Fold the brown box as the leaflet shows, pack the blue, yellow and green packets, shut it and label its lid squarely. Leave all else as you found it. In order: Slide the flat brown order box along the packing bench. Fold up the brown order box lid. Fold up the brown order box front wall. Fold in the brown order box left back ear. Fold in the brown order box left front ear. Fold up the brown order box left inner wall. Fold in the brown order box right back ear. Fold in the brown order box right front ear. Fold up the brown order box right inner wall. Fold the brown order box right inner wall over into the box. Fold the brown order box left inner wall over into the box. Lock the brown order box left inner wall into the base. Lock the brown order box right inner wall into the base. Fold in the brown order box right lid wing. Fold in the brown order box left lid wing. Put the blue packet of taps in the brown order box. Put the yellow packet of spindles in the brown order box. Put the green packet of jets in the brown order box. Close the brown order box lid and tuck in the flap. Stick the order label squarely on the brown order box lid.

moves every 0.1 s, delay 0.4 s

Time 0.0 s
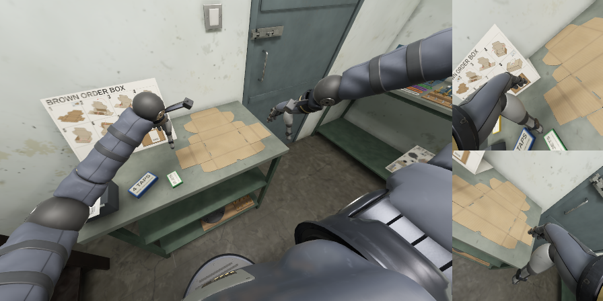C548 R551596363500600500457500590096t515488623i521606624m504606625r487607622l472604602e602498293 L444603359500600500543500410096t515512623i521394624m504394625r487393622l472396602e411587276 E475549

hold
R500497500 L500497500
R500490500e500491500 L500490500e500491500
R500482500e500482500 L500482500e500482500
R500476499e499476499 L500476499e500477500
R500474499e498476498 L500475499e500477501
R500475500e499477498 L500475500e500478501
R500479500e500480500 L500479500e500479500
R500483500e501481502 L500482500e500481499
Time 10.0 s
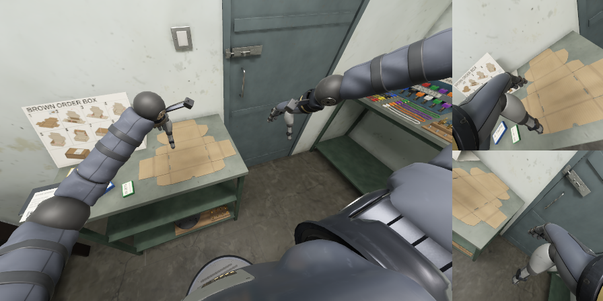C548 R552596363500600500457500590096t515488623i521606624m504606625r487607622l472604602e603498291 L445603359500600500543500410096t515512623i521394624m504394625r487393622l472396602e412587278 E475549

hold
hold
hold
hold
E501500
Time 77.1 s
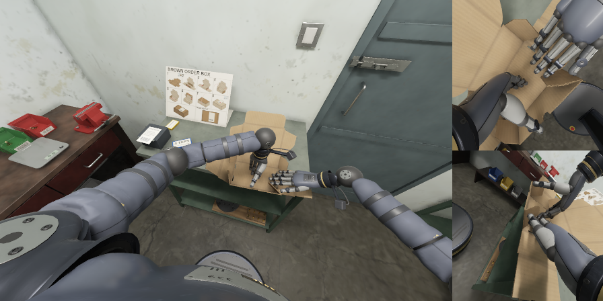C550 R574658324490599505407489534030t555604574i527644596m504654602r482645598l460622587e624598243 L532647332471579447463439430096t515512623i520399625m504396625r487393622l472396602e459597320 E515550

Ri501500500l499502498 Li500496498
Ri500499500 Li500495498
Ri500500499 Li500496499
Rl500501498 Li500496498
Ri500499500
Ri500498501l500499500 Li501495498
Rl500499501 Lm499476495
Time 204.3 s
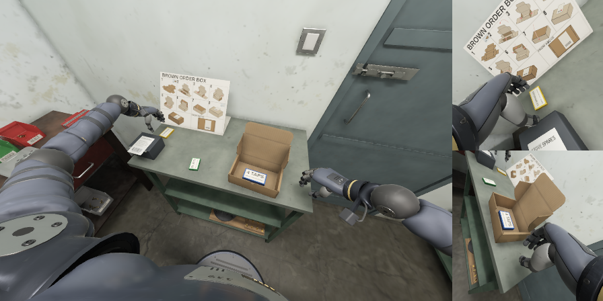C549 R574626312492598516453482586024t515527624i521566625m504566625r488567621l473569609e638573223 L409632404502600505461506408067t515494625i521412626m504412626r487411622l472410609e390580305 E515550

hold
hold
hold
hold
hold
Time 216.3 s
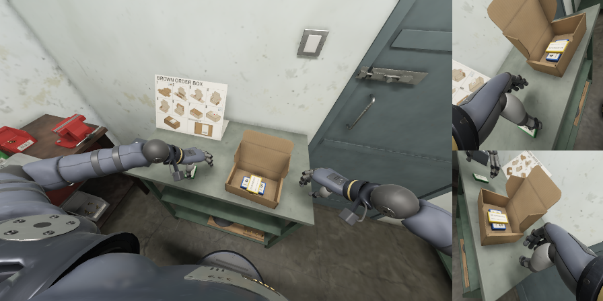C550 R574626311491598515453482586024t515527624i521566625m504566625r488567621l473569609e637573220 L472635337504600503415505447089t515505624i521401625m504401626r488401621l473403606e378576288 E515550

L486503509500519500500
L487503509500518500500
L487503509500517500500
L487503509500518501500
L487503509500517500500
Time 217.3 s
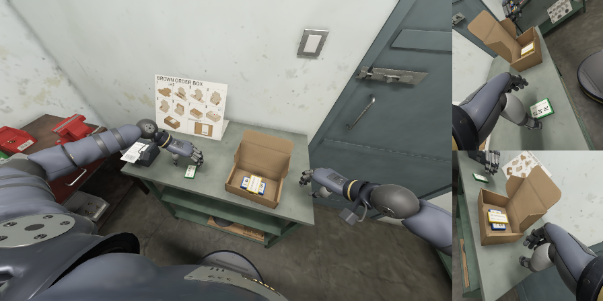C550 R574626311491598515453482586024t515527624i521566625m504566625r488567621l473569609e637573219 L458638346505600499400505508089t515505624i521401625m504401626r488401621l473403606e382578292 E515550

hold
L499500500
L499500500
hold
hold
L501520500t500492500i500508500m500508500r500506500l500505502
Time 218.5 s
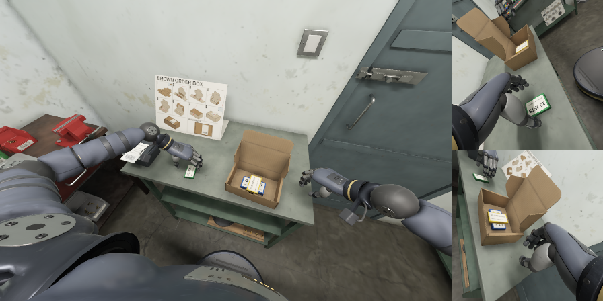C550 R574626311491598515453482586024t515527624i521566625m504566625r488567621l473569609e637573220 L458649347505600499401505510080t515500625i521405626m504405626r488406621l473407608e385582294 E515550

Lt501484499i500507500m500506499
Lt501480498i499511500m500507499r500504500l500504501
Lt500489499i500505500m500504499r500505500l500505501
Lt500489499i500506500m500506500r500509500l500509501
Lt500491499i500506499m500507500r500510500l500510500
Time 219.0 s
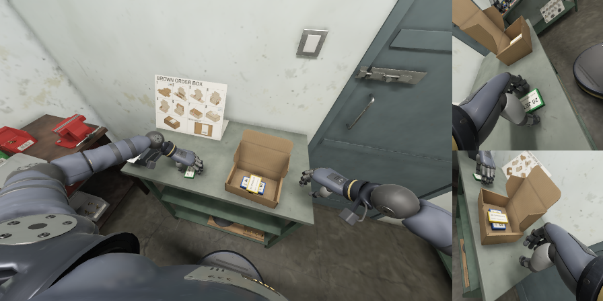C550 R574626312491598516453482586024t515527624i521566625m504566625r488567621l473569609e637573220 L458655347504600500401504510068t515493625i521409626m504410626r488411621l473409608e385584294 E515550

Lm500507500
Lt500491499i500506499m500506500r500506500l500505500
Lt500490499i500506500m500505500r500501500l500504500
Lr500501500
L501501499t500489498m500504499l500503500
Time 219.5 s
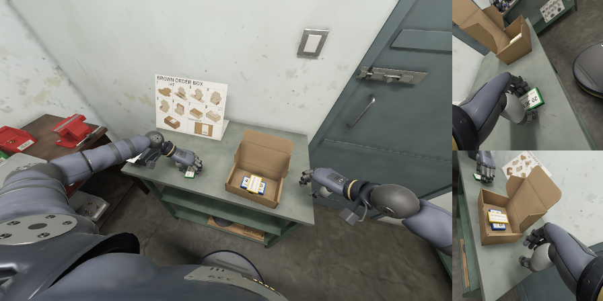C550 R574626312491598516453482586024t515527624i521566625m504566625r488567621l473569609e637573220 L457655347504600500401504510043t515480624i521422625m504421625r488421621l473421609e386584294 E515550

L501493500i500506499m500505499l500502500
L500484500t501488498l500502500
L500476500
L500476499500500499500
L500485500
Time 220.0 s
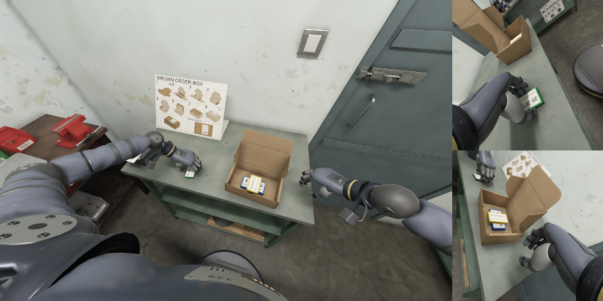C550 R574626311491598515453482586024t515527624i521566625m504566625r488567621l473569609e637573220 L458655346504600499401504510040t515479624i521424625m504424625r488423621l473426609e386584294 E515550

L500495500
hold
hold
L502488499500497500500
L505477497500493500500
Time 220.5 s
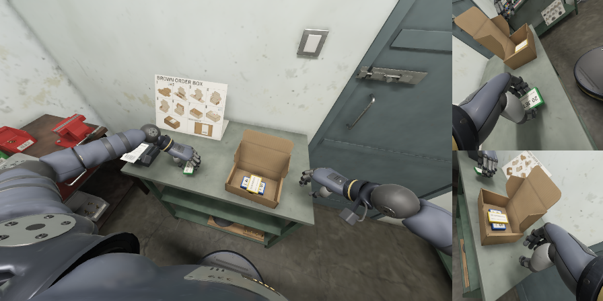C550 R574626311491598516453482586024t515527624i521566625m504566625r488567621l473569609e637573220 L458646346505600500401505510040t516479624i521424625m504424625r488423621l473427609e383580293 E515550

L509480495500488500500
L512490493500485500500
L513495492500484500500t499488497
L513496492500482500500
L513496491500482500500
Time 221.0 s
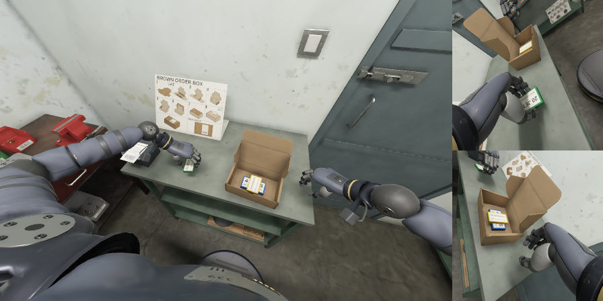C550 R574626311491598515453482586024t515527624i521566625m504566625r488567621l473569609e637573220 L460640345505600500400505500040t516479624i521424625m504424625r488423621l473427609e381577292 E515550

L513496491500483500500
L514496491500483500500
L515496492500482499500
L514495492500482499500
L513495492500483500500
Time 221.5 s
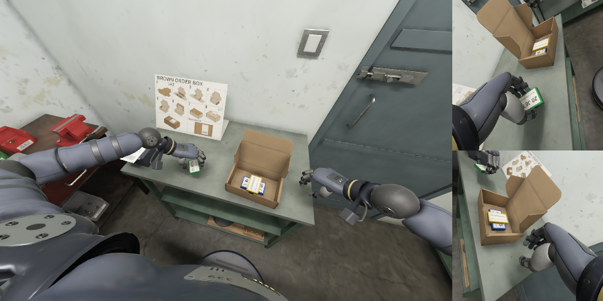C550 R574626311491598515453482586024t515527624i521566625m504566625r488567621l473569609e637573220 L467637341505600502405505469040t515479624i521424625m504424625r488423621l473427609e379574289 E515550

L513496492500482500500e506509504
L514496492500482500500
L514496493500482500500
L513496493500482500500
L514496492500482500500
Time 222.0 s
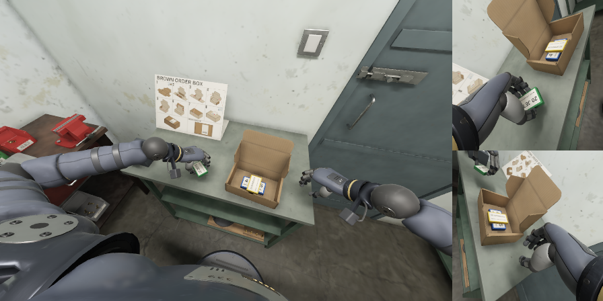C550 R574626311491598515453482586024t515527624i521566625m504566625r488567621l473569609e637573220 L474635337504600503420505440040t515479624i521424625m504424625r488423621l473427609e380577289 E515550

L514496492500482500500
L514496492500483500500
L516496492500484500500
L523497490500488500500
L530498487500491500500
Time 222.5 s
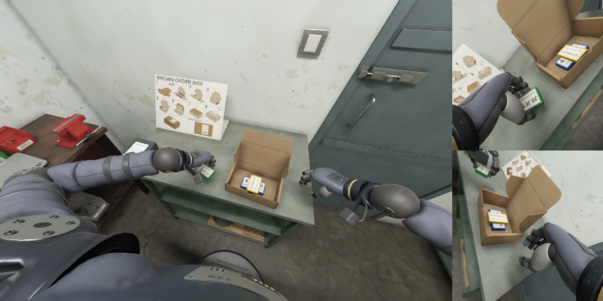C550 R574626311491598515453482586024t515527624i521566625m504566625r488567621l473569609e637573220 L482633333503600505445506417040t515479624i521424625m504424625r488423621l473427609e387588292 E515550

L537498485e546527516
L542499484e550524515
L545500485500500501500e553522513
L546501487e555518511
L546502495e551512510
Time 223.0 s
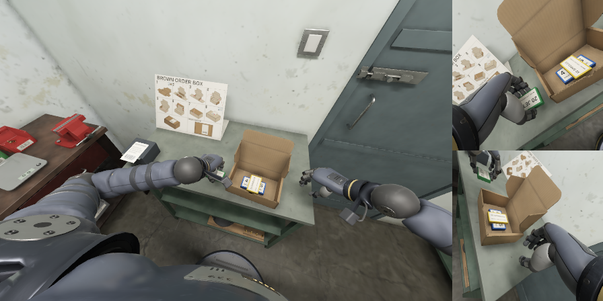C550 R574626311492598515453482586024t515527624i521566625m504566625r488567621l473569609e637573219 L495631327503600505463506407040t515479624i521424625m504424625r488423621l473427609e406604299 E515550

L544503504e546507509
L542506512t501488498m500506499e540504507
L539511515e535502505
L529518512e522502500
L517524508500500499500e509505496
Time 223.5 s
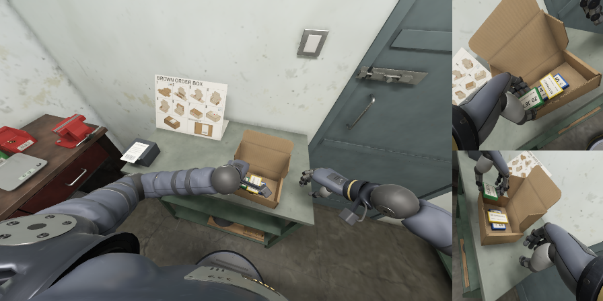C550 R574626311491598515453482586024t515527624i521566625m504566625r488567621l473569609e637573220 L520633323502600505463506407040t515479624i521424625m504424625r488423621l473427609e433612305 E515550

L506528504e500507493
L501527502e496507492
L499517501
hold
hold
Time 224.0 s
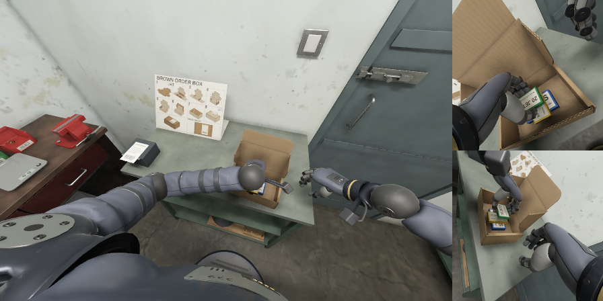C550 R574626311491598515453482586024t515527624i521566625m504566625r488567621l473569609e637573220 L533643329502600505463505407040t516479624i521424625m504424625r488423621l473427609e443614305 E515550

R505506507501494501500t500495500i500504500m500504500r500504500l500504500 Lt500492499i500504500m501504499
R510512514502488503500t500487500i500513500m500513500r500512500l500511500 Lt500497500i500501500m500501500
R514514518503485504500t500483500i500517500m500517500r500513500l500517500 L500501500t500501500i500499500m500499500r500499500l500499500
R515514518504485503500r500513500 L500500499t500502500i500498500m500498500r500498500l500497500
R514514518504486503500l500507500 L500497499t500504500i500497500m500497500r500496500l500496500
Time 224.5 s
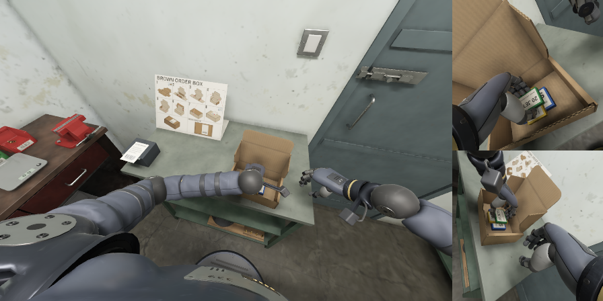C550 R575627313491598516450482585026t515527624i521567625m504567625r488568621l473570609e637573220 L533647329502600505463505407040t516479624i521424625m504424625r488423621l473427609e443615304 E515550

R513514517504486503500 L499491499t500505500i500496500m500496500r500495500l500495500
R513514518504485503500 L499478499t500507500i500496500m500496500l500491500
R513514518504484503500 L499466498501501499500i500498500l500492500
R513514518504485503500 L496460493504502498500m500499500e502491510
R512512516503487503500 L493458489507502497500e498491510
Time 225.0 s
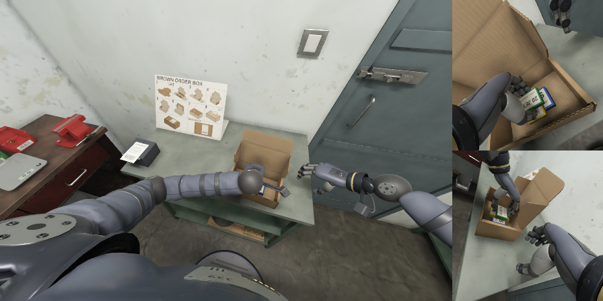C550 R582635322480596517431473567059t515510624i521584625m504584625r488584622l472587609e635579226 L533645329502600505463505407048t516483624i521420625m504420626r488419621l473423609e443615304 E515550

R507507510502492502500 L490459485509503496500e496492507
R502502503501497500500 L490459484511503496500e497493506
L492461487510502496500e503492507
L497462493507500497500e510490510
R500500500500500500500 L502462500505499498500
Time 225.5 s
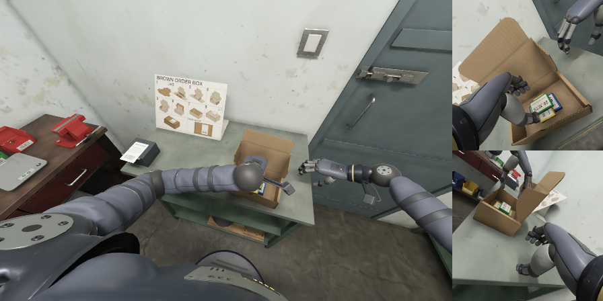C550 R587641330470594517419465547060t515510624i521584625m504584625r488584622l472587609e629589237 L530625324507599514460516410055t515488624i521418625m504418625r488417621l473416609e442611308 E515550

L504462505504498499500
L505466506504497499500
L504469506503497499500
L504472506502498499500e510466524
L509475514500501500500e502450531
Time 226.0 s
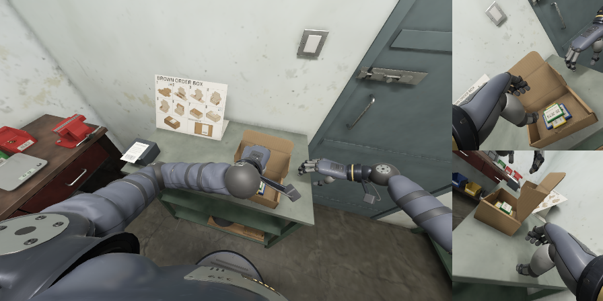C550 R587642330470594517419466547060t515510624i521584625m504584625r488584622l472587609e629589237 L529604322512595527461530413055t515488624i521418625m504418625r488417621l473416609e448606313 E515550

L515478525497503503500e501454525
L518482529495504503500e501464517
L518486529496504502500e501474511
L516492532497502501500
L515497534499501501500
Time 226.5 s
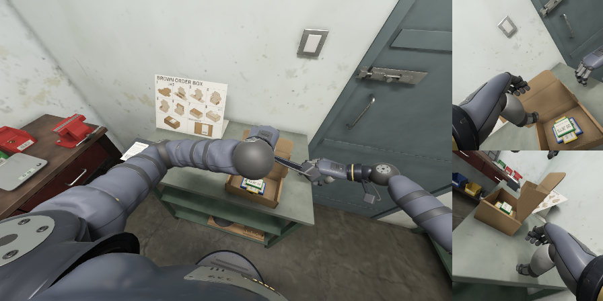C550 R588641331470594517419466547060t515510624i521584625m504584625r488584622l472587609e630589237 L534590330511595529462531413055t515488624i521418625m504418625r488417621l473416609e454588325 E515550

R500500500 L510500525
hold
L500500501
L499500499
R499500500 L499501500t500497501i500502500m500503500r500502500l500501500
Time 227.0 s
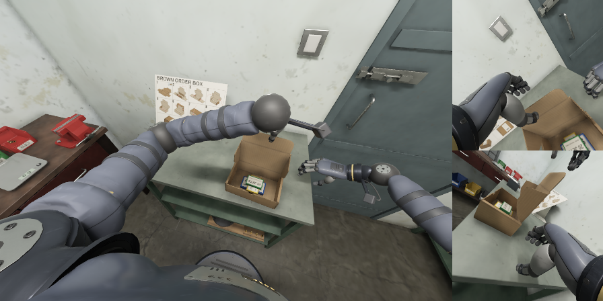C550 R587641330470594517419466547060t515510624i521584625m504584625r488584622l472587609e630589237 L542586345509597524458525413055t515488624i521418625m504418625r488417621l473416609e455579328 E515550

R489505510500498500500 L500513500498500500500t500494501i500505500m500505500r500505500l500504500
R476511522500495500500 L500527501496500501500m500505500
R466513527500494499500 L499530501t499495500i500505500m500505500r500505500l500504500
R462511524500495499500e483509532 L499522501t499496500i500505500m500505500r500505500l500504500
R459507519500496499500 L499511499t500496500i500505500m500505500r500505500
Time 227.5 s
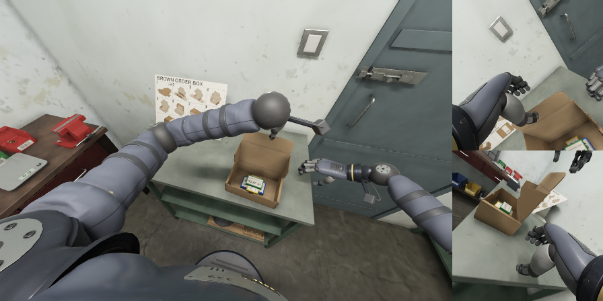C550 R586642332470594517418466546060t515510624i521584625m504584625r488584622l472587609e628590240 L542588346509597523458525413050t516486625i521420625m504420626r488419621l473417609e454581328 E515550

R457504516500497499500 Lt500495500i500505500m500505500r500505500l500504500
R459503513500497499500 L500500499502500499500t500495500i500505500m500505500r500505500l500504500
R463503511 L500500499505500498500t500495500i500505500m500506500r500505500l500504500
R468501509500499500500 L499501499507500497500t500494500i500505500m500506500r500505500l500504500
R473500506 L499501498508500497500t500494500i500505500m500506500r500505500l500504500
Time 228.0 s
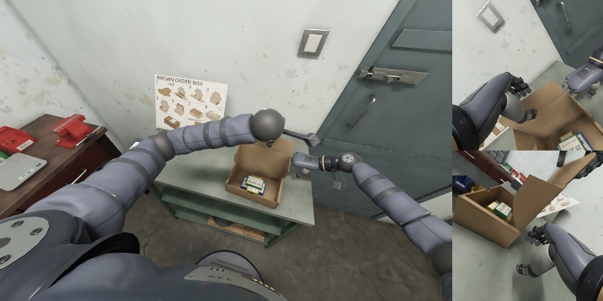C550 R565647344470594513414467539060t515510624i521584625m504584625r488584622l472587609e619596256 L542597346509597521458523412036t515479625i521428625m504428626r488427621l473423609e453586325 E515550

R484499503 L499500498507500497500t500494500i500505500m500506500r500504500l500504500
L500500498507500497500t500495500i500506500m500506500r500505500l500505500
R500500500 L500500499507500497500t500494500i500506500m500506500r500504500l500505500
L500501499508500497500t500494500i500506500m500506500r500505500l500505500e494501500
Re502497500 L499501499508500497500t500494500i500506500m500506500r500505500l500506500
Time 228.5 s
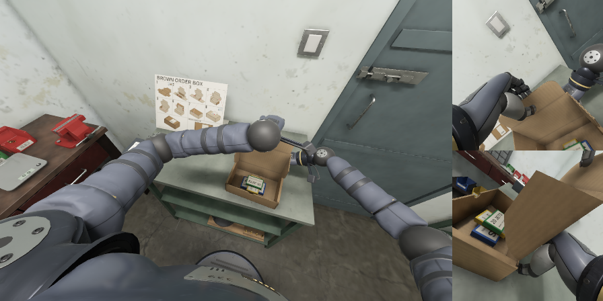C550 R550648348470595512413467537060t515510624i521584625m504584625r488584622l472587609e612599262 L542597345513594532459535416019t515470625i521435626m504437626r488435621l473430609e450588325 E515550

L499500498507500497500t500494500i500506500m500506500r500505500l500506500
L498501495508500497500t500497499i500506499m500505499r500505500l500506500
L497502491510500496500t501485494i500507497m500503498r500508500l500510500
L495502489511500495500t503470486i499515493m501506496
L495502489511500495500t506457475i498520490m501509494l501504499
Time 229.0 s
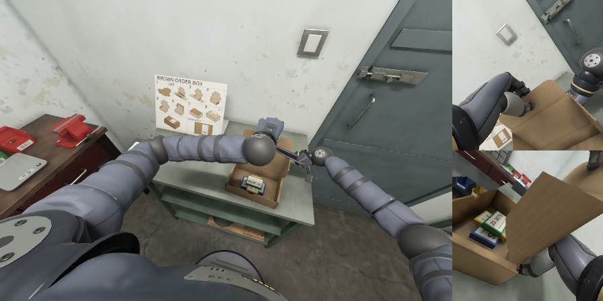C550 R550648348470594513413467537060t515510624i521584625m504584625r488584622l472587609e613598263 L542597345518587545461548421004t515464626i521443626m504446626r488442621l472438610e448589324 E515550

L495504488513500495500t506458475r501506497l503506498
L495505486516500494500m501510495r501507497
L494507485518500493500t505460476i497519490l502504499e493512492
L494509485518499492500e494512492
L494512487517499492500i497520490l501504498e495513491
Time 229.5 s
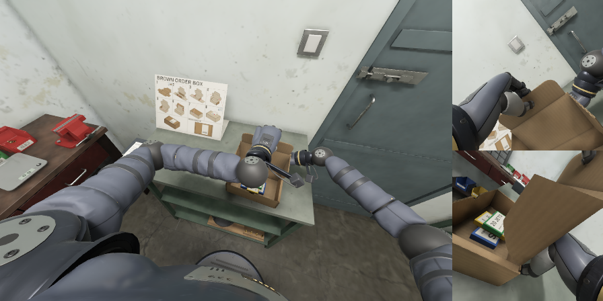C550 R550648348470594513413467537060t515510624i521584625m504584625r488584622l472587609e613598263 L540598340525575561466566433000t516460624i523447625m504448625r487448622l472444610e444594321 E515550

R500500500t500499500 L495514488517499492500e496513491
L495516491517499492500t505461477m499510494r502507496
L496517493517499492500
L497519495517499493500
L497520496517499493500
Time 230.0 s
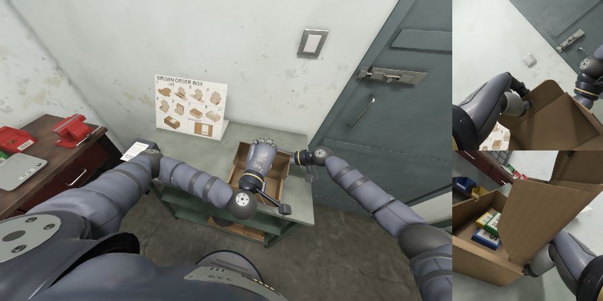C550 R550648348470594513413467537060t515510624i521584625m504584625r488584622l472587609e613598263 L537601333533548581476588459000t516459623i521446625m506448625r487448622l472445609e441600317 E515550

Rt500501500 L498520498516500493500t505463478r501507497l501502500e507509493
L499519500515500493500e509507495
L499518501513500494500e507511491
L499518501511499495500e504516486
L500516501508499496500e504513487
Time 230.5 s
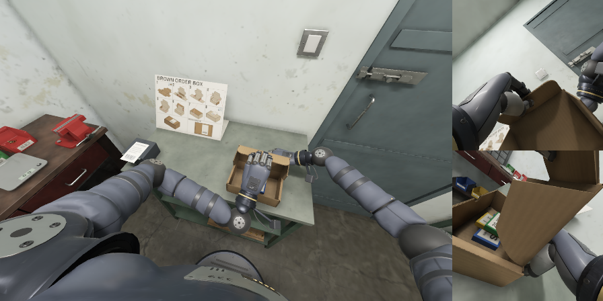C550 R550648348470594513413467537060t515509624i521584625m504584625r488584622l472587609e613598263 L536607329537514592488599489000t516459623i521447625m505447624r488448621l473447609e442606313 E515550

L500515502505500498500
L500510503502500499500
L500507503
hold
hold
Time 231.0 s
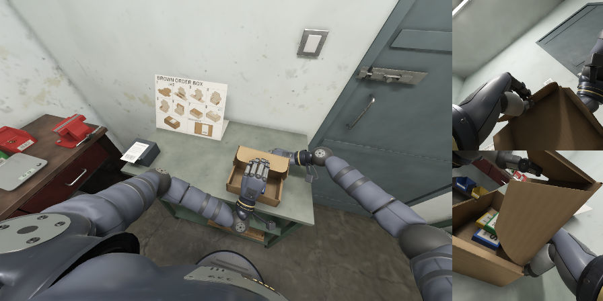C550 R550648348470594513413467537060t515509624i521584625m504584625r488584622l472587609e613598263 L535613329538492592496599510000t516459624i521447625m505447624r488449621l474448609e445612308 E515550

hold
hold
hold
R501501502
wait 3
L500500501500500500500
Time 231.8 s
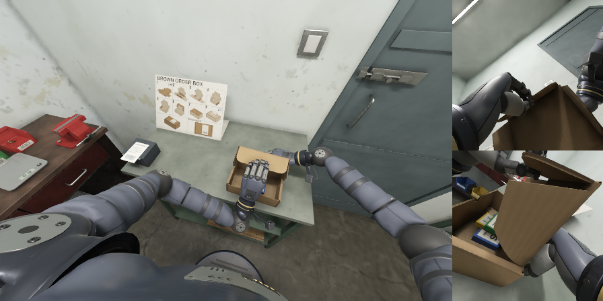C550 R550648348470594513413467537060t515509624i521584625m504584625r488584622l472587609e613598263 L535614329538491592497599511000t516459624i521447625m505447624r488449621l474448609e445612308 E515550

Lt506462478i499519491m500510496r500506497l499501500
hold
hold
L500500500500500500500
hold
hold
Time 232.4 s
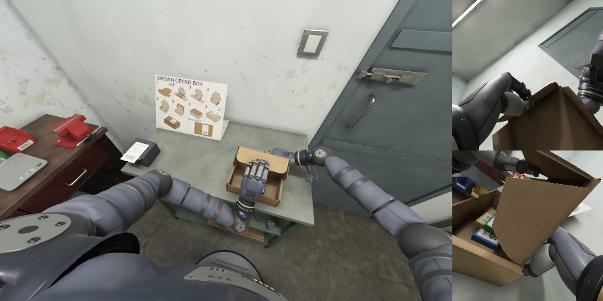C550 R550648348470594513413467537060t515509624i521584625m504584625r488584622l472587609e613598263 L535613328538490592497599512000t515460624i520448624m505448624r488449621l473448609e445612308 E515550

hold
Lt505468484i501516493m499507497l500501500
Lt502487495i501506498m500503499r501502499
Lt500501500i500499500m500499500r500499500l500499500
Lt500502500i501498500m501498500r500498500l500497500
Lt500503500i499497500m501497500r500497500l500495500
Lt500504500i500497500m501497500r500496500l500495500
Lt500511500i500488500m500489500r500489500l499487500
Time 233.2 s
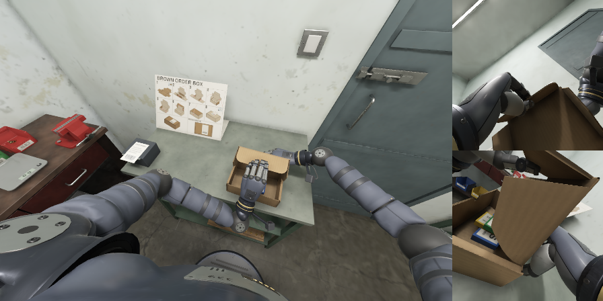C550 R550648348470594513413467537060t515509624i521584625m504584625r488584622l472587609e613598263 L535613328538489592497599513000t515461624i519447625m505448624r487449621l473450609e445612308 E515550

Lt500517500i501481499m499479500r499477499l499482501
Li502479499m499480499r500478499
Li503483498m499491499r501485499l500490500
Li502496500m499500500r501498500l500494499
Li501504501r501503501l501495499
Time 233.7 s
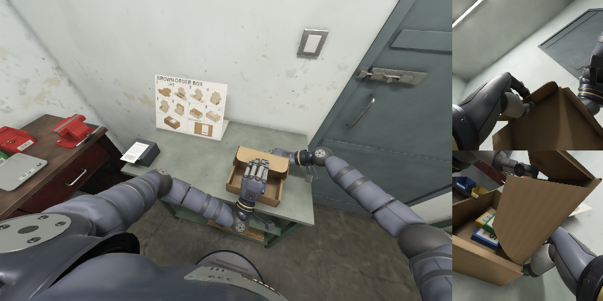C550 R550648348470594513413467537060t515509624i521584625m504584625r488584622l472587609e613598263 L535613328538489592498599513017t515469624i519437625m506437625r487439622l472439609e445612308 E515550

L499500499499500500500i500507502r500504501l501496499
L496501493491499501500l501498500e491507492
L493501487485499501500i500503500m500502500l500501500e484513484
L492495484483500501500i500503500r500501500l500502500e483511486
L493488486484501502500m500502500e486504494
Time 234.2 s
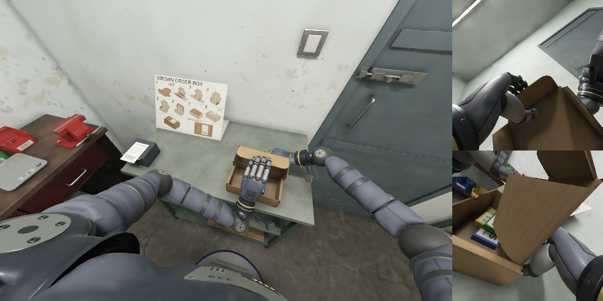C550 R550648348470594513413467537060t515509624i521584625m504584625r488584622l472587609e613598263 L535613328538490592497599512042t515481624i521422625m504424625r488423621l472422609e445612308 E515550

L495482490486501504500i499502500l500501500e490499500
L496479493487501505500e492496502
L497477494486501506500e495496503
L498476495486502506500i500499500m500499500e498496504
L502476502486502506500e503494508
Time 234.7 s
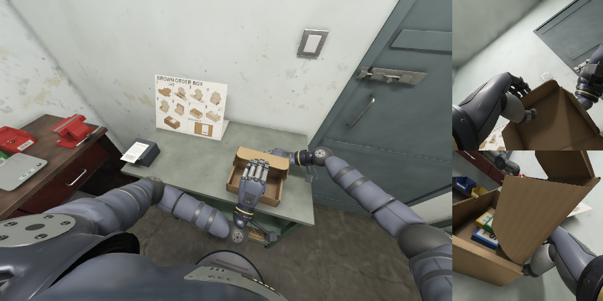C550 R550648348470594513413467537060t515509624i521584625m504584625r488584622l472587609e613598263 L532611322538516591494599485040t515481624i521426626m504426625r488425622l473422609e437615303 E515550

L507477510486503507500
L510478514485503508500
L511478515485503508500
R500500500 L511479515485503507500
L510481514485503507500e517484516
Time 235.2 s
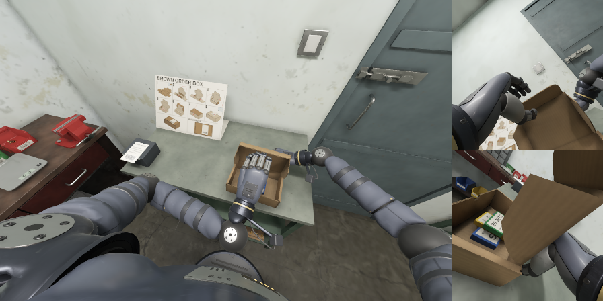C550 R550648348470594513413467537060t515509624i521584625m504584625r488584622l472587609e613598263 L532600320537543582483590461040t515481624i521426626m504425625r488425622l473423609e438612307 E515550

L510486516486503507500
L510491518486503508500
L509496520485502508500
L509499521485502508500
L509504520485502508500
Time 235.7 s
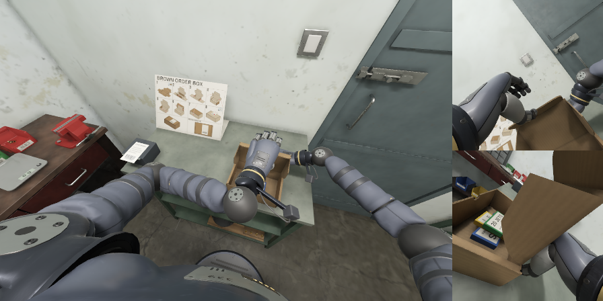C550 R550648348470594513413467537060t515509624i521584625m504584625r488584622l472587609e612598263 L538590328534569564468573439040t515481624i521425626m504425625r488425622l473423609e446605314 E515550

L509508520486503509500e508487508
L509512518486503509500e505484510
L508513516487503507500e504485509
L505509510492502504500e503493504
L501504503497500502500
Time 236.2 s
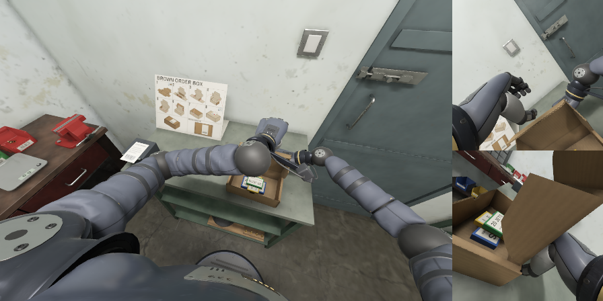C550 R550648348470594513413467537060t515509624i521584625m504584625r488584622l472587609e612598263 L542590338524588541456548424040t515481624i521425626m504425625r488425622l473423609e452598319 E515550

hold
hold
L499507496494498504500
L497516490487496508500e510494503
R500500499 L493522479485497509500e503487507
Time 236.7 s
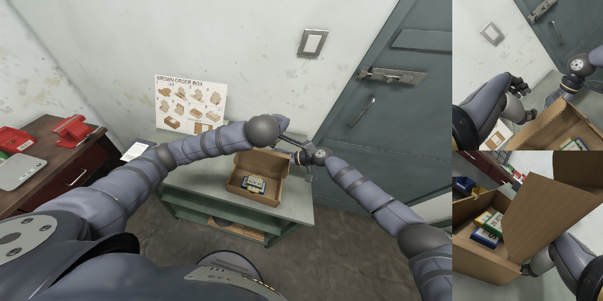C550 R550649348470594513413467537060t515509624i521584625m504584625r488584622l472587609e612598263 L545595343516595526450531419040t515481624i521425626m504425625r488425622l473423609e453594321 E515550

R499500497 L490526470486499508500e493483510
R498500496 L490529473487501507500e491488507
R498500496 L492530481490501506500e494501500
R499500497 L495527487499500501500t501502501
R499500497 L496524490508499496500
